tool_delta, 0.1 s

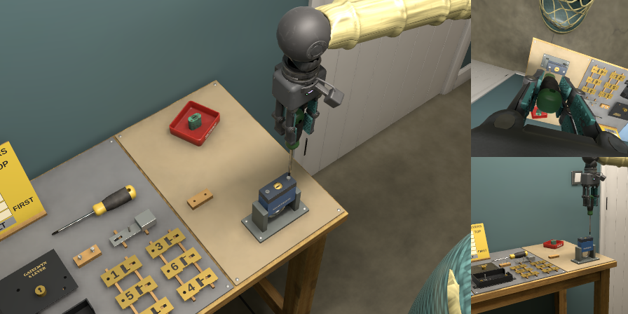R 108 960 783, 0 100 1, -80 1 -60, 31. Camera 1262, 0 80 59, 100 0 0

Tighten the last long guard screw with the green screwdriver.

R499501507500500502486
